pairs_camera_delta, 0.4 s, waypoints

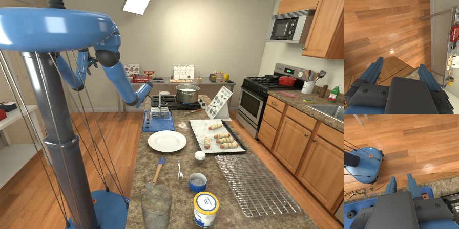R -310 -78 1536, -50 75 44, -4 -52 85, 30. L -742 -416 1604, -3 54 84, 36 -78 52, 94. Base. Camera 1601, 2 -91 -42

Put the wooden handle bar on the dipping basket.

R: position x=-1 y=+0 z=+1 rotation rx=-0.1 ry=+0.3 rz=+0.1 | L: position x=-1 y=+0 z=+2 rotation rx=+0.1 ry=+0.5 rz=+0.4 | base forward=+9 left=+35 turn_left=-3.8
